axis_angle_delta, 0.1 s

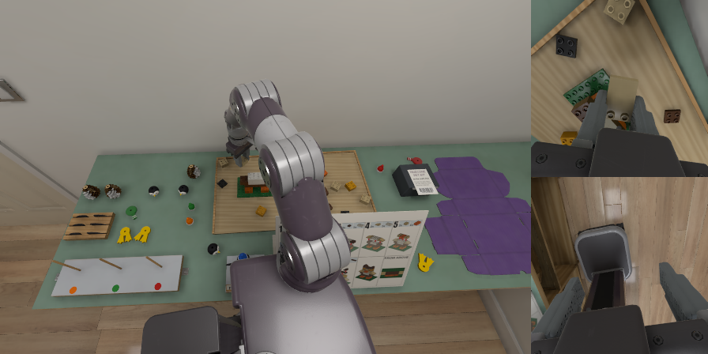R 306 -166 239, 0 0 -100, 0 -100 0, 94. L -48 650 112, 0 1 -100, 77 64 1, 31. Base. Head 81 57. Camera -49 72 868, 9 54 -84, 99 -16 0

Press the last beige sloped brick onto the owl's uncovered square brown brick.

right position: 0.0 0.0 0.0
left position: -1.7 -2.7 0.6; rotation: 0.00 0.00 1.00 21.5; gripper: 2.1
base: 0.0 0.0 0.0
head: -0.1 0.0
